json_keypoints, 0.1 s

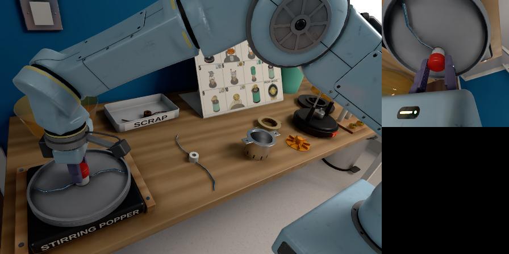R 441 533 81, 0 0 -100, -92 40 0, 30. Camera 75 541 440, 67 -48 -57, -51 -85 11
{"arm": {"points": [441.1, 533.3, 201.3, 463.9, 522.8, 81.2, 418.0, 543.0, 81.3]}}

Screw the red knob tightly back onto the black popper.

{"arm": {"points": [445.8, 539.7, 200.3, 451.7, 530.4, 80.3, 439.6, 546.4, 80.2]}}
